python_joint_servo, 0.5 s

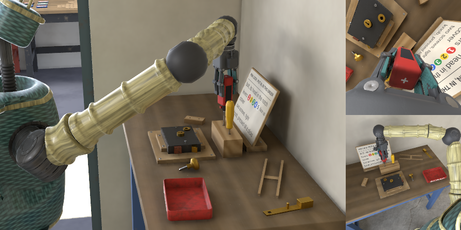R joints 133 32 58 87 -56 -86 -44, 791 -164 215, 3 -1 -100, 100 -3 3, 42. Torso joints 463. Base. Camera -382 -1690 852, 49 79 -36, 85 -53 0
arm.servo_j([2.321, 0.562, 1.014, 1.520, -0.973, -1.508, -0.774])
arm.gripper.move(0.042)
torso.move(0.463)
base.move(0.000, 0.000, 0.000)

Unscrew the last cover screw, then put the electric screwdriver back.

arm.servo_j([2.289, 0.578, 1.005, 1.565, -1.005, -1.458, -0.751])
arm.gripper.move(0.066)
torso.move(0.465)
